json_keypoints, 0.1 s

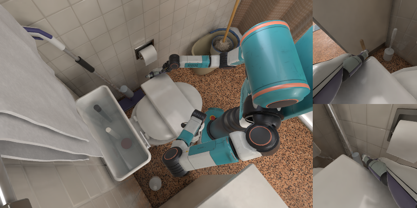R 543 -196 9, 4 61 -79, 85 -44 -29, 0, tips 62 97 79, 23 80 108, 5 65 108, -12 59 101, -30 54 90. L 282 145 1, 42 -2 -91, 55 -79 27, 0, tips 64 -96 79, 22 -73 106, 5 -63 106, -12 -58 102, -31 -60 92. Camera 426 351 1177, 6 -32 -95, -98 -20 0
{"right": {"points": [537.3, -269.5, 103.8, 534.2, -191.8, 11.9, 551.2, -200.6, 6.0], "thumb": [61.9, 97.3, 79.3], "index": [22.6, 80.4, 107.9], "middle": [4.5, 65.1, 108.4], "ring": [-12.1, 59.1, 101.4], "little": [-29.5, 54.1, 89.6]}, "left": {"points": [231.6, 147.1, 110.3, 287.3, 136.6, 4.0, 276.4, 152.5, -1.4], "thumb": [63.9, -95.8, 79.1], "index": [22.4, -73.5, 106.4], "middle": [4.7, -62.7, 106.3], "ring": [-12.4, -58.3, 101.5], "little": [-30.7, -60.0, 92.2]}}

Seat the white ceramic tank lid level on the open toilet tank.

{"right": {"points": [536.5, -269.1, 104.4, 533.5, -191.4, 12.4, 550.5, -200.3, 6.6], "thumb": [58.0, 98.7, 79.2], "index": [22.6, 76.0, 107.1], "middle": [4.5, 62.2, 106.5], "ring": [-12.1, 56.6, 99.1], "little": [-29.5, 52.4, 88.7]}, "left": {"points": [233.7, 145.5, 112.1, 288.7, 135.0, 5.5, 277.8, 150.9, 0.2], "thumb": [63.8, -95.7, 79.9], "index": [22.4, -69.7, 104.8], "middle": [4.7, -60.8, 105.4], "ring": [-12.4, -58.2, 101.4], "little": [-30.1, -58.2, 91.0]}}
